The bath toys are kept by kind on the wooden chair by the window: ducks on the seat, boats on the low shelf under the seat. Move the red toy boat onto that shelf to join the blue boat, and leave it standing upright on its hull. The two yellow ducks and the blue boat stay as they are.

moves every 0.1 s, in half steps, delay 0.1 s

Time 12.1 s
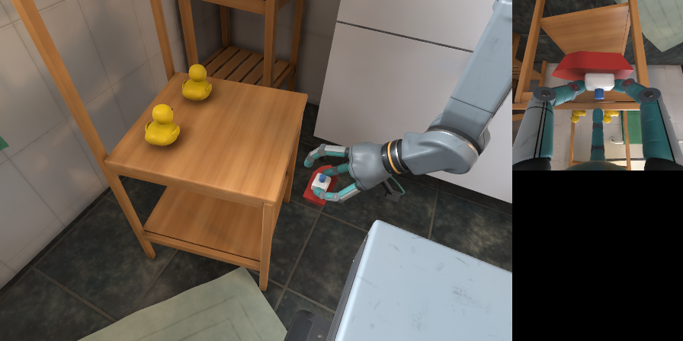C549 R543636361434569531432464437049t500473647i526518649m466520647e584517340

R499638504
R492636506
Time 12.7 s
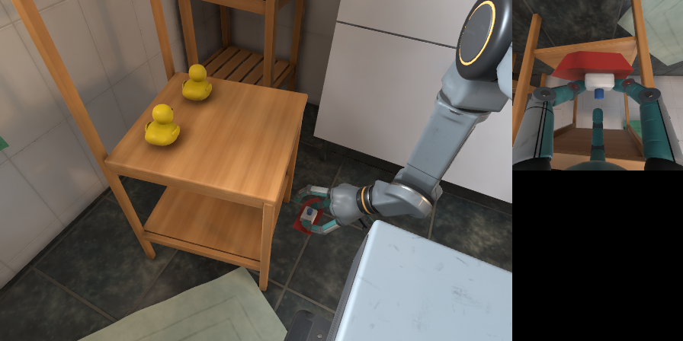C549 R539670364435569531431463438049t500473647i526518649m466520647e578551337

R415568527
R408544529
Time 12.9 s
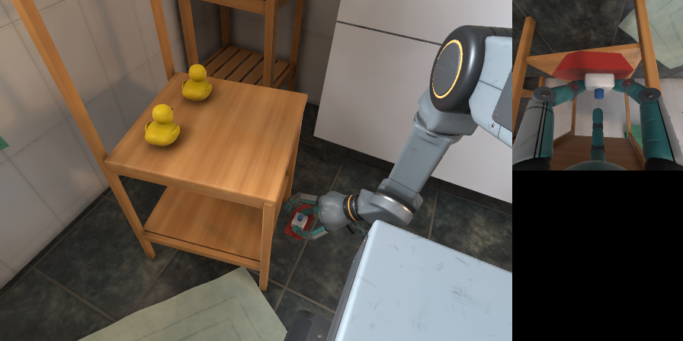C549 R533678366435569531431463438049t500473647i526518649m466520647e571558335

R406526529
R410514528
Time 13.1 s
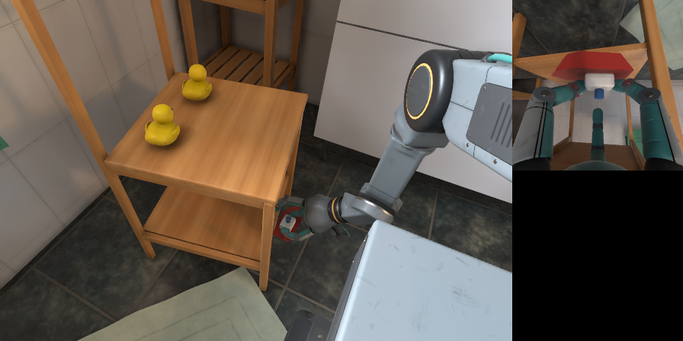C549 R526681368435569532431463438049t500473647i526518649m466520647e565561334

R415510525
R422508523
